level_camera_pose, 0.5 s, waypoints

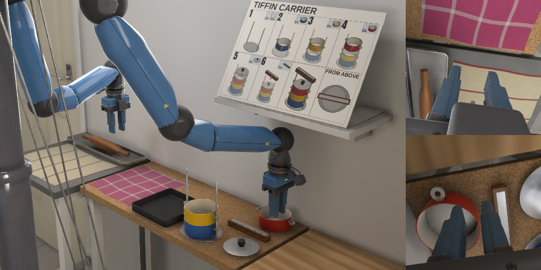R 224 789 1549, 0 100 0, -71 0 -70, 22. L -313 690 2010, 0 100 0, -74 0 -67, 32. Base. Camera 876, 0 34 94, 100 0 0
R556697637500600500429500430022 L422672753500600500426500433032 B500500500

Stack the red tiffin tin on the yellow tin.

R549703645500600500429500430022
